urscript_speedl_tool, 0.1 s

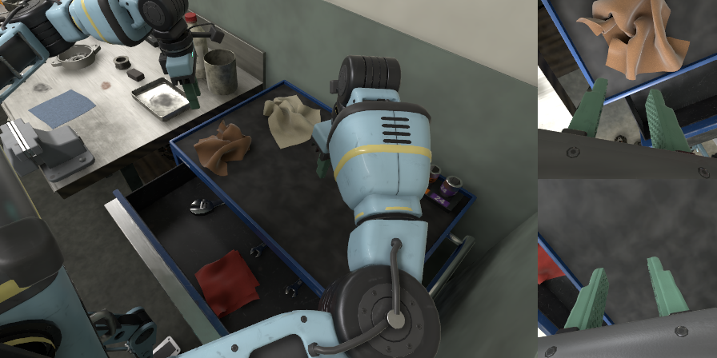R 133 458 402, -5 99 9, 92 1 39, 41. L -171 449 613, 10 99 2, 10 1 -99, 40. Base. Camera 761, 1 78 63, 100 -1 0

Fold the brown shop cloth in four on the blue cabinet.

speedl(in_tool([0.116, -0.079, 0.025, 0.02, 0.00, -0.18]), a=5) # right
rq_move(161) # right
speedl(in_tool([-0.003, -0.016, 0.038, -0.11, 0.06, 0.40]), a=5) # left
rq_move(170) # left
set_base([0.000, 0.000, 0.00])
